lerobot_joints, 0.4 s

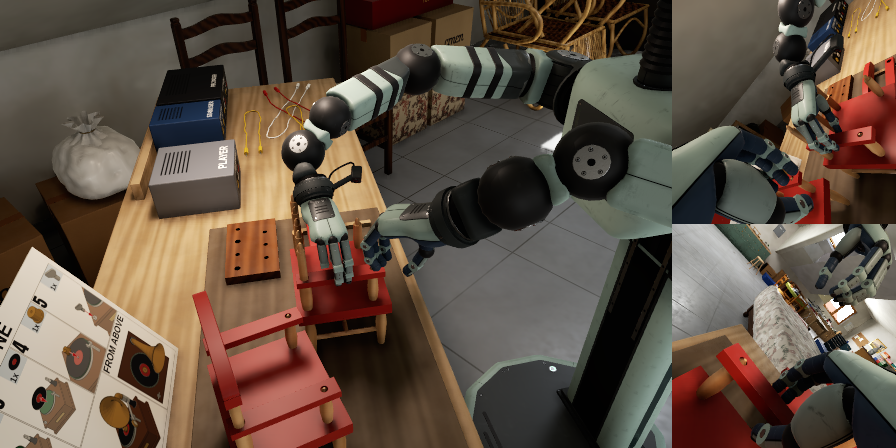R joints 102 9 71 53 28 -52 -105, 576 67 176, -4 29 -96, -7 96 29, 32, tips 13 18 105, 19 63 105, 3 63 106, -9 34 56. L joints 137 58 63 108 44 -18 -71, 520 188 285, 15 -15 -98, -70 68 -21, 20, tips 13 -23 105, 18 -56 106, 4 -56 105, -10 -56 102. Torso joints 708. Base. Camera 663 666 714, -11 -80 -59, -98 18 -6
{"right_j1.pos": 101.8, "right_j2.pos": 9.2, "right_j3.pos": 71.3, "right_j4.pos": 53.4, "right_j5.pos": 28.3, "right_j6.pos": -52.4, "right_j7.pos": -105.2, "right_grip.pos": 40, "right_thumb_x.pos": 13.0, "right_thumb_y.pos": 18.2, "right_thumb_z.pos": 104.7, "right_index_x.pos": 19.1, "right_index_y.pos": 62.9, "right_index_z.pos": 105.5, "right_middle_x.pos": 3.5, "right_middle_y.pos": 62.9, "right_middle_z.pos": 106.0, "right_ring_x.pos": -8.8, "right_ring_y.pos": 33.6, "right_ring_z.pos": 55.8, "left_j1.pos": 136.8, "left_j2.pos": 57.9, "left_j3.pos": 62.7, "left_j4.pos": 107.6, "left_j5.pos": 44.1, "left_j6.pos": -18.0, "left_j7.pos": -70.9, "left_grip.pos": 25, "left_thumb_x.pos": 12.7, "left_thumb_y.pos": -23.2, "left_thumb_z.pos": 104.5, "left_index_x.pos": 17.6, "left_index_y.pos": -55.6, "left_index_z.pos": 105.6, "left_middle_x.pos": 3.5, "left_middle_y.pos": -55.6, "left_middle_z.pos": 105.2, "left_ring_x.pos": -10.4, "left_ring_y.pos": -56.3, "left_ring_z.pos": 102.2, "t1.pos": 708.4, "forward.pos": 0.0, "left.pos": 0.0, "turn_left.pos": 0.0}

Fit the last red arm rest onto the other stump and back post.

{"right_j1.pos": 102.6, "right_j2.pos": 10.8, "right_j3.pos": 72.1, "right_j4.pos": 55.9, "right_j5.pos": 29.0, "right_j6.pos": -50.4, "right_j7.pos": -104.3, "right_grip.pos": 39, "right_thumb_x.pos": 12.8, "right_thumb_y.pos": 16.2, "right_thumb_z.pos": 104.5, "right_index_x.pos": 19.4, "right_index_y.pos": 61.6, "right_index_z.pos": 105.3, "right_middle_x.pos": 4.3, "right_middle_y.pos": 61.7, "right_middle_z.pos": 105.4, "right_ring_x.pos": -8.8, "right_ring_y.pos": 33.6, "right_ring_z.pos": 55.9, "left_j1.pos": 136.8, "left_j2.pos": 57.9, "left_j3.pos": 62.8, "left_j4.pos": 107.7, "left_j5.pos": 44.1, "left_j6.pos": -17.9, "left_j7.pos": -70.9, "left_grip.pos": 25, "left_thumb_x.pos": 12.7, "left_thumb_y.pos": -23.2, "left_thumb_z.pos": 104.5, "left_index_x.pos": 17.6, "left_index_y.pos": -55.8, "left_index_z.pos": 105.6, "left_middle_x.pos": 3.5, "left_middle_y.pos": -56.4, "left_middle_z.pos": 105.4, "left_ring_x.pos": -10.5, "left_ring_y.pos": -56.5, "left_ring_z.pos": 102.2, "t1.pos": 708.5, "forward.pos": 0.0, "left.pos": 0.1, "turn_left.pos": 0.0}
